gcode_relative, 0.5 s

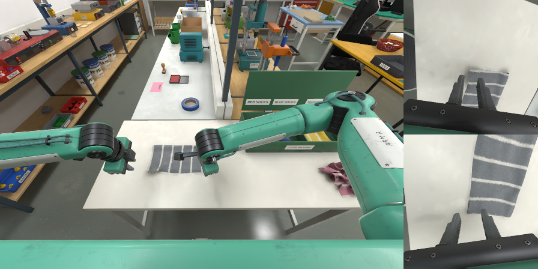R 443 -12 89, 24 4 -97, 92 31 24, 38. L 430 266 124, 24 0 -97, 97 0 24, 23. Base. Head 0 49. Camera 133 2 633, 66 0 -75, 0 -100 0

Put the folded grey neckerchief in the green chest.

T1 G91 G1 X32.3 Y31.4 Z9.6 A-1.8 B5.6 C15.3 S48.7
T2 G91 G1 X14.1 Y37.2 Z42.2 A0.1 B5.5 C-0.1 S25.5
